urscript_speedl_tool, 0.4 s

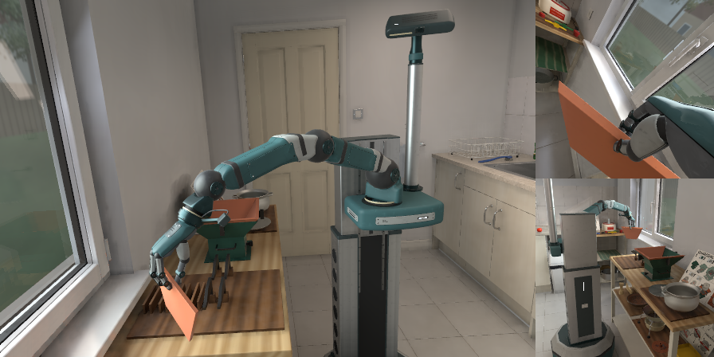R -243 395 693, -3 100 -5, -83 -5 -56, 6, tips 13 36 124, 21 56 125, 4 57 126. Base. Camera 668, -1 23 97, 100 6 0

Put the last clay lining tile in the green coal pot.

speedl(in_tool([0.000, 0.000, 0.000, 0.00, 0.00, 0.00]), a=5)
rq_move(255)
set_thumb([0.004, 0.000, -0.002])
set_index([0.000, 0.000, 0.000])
set_middle([0.000, 0.000, 0.000])
set_base([-0.259, 0.003, -0.065])
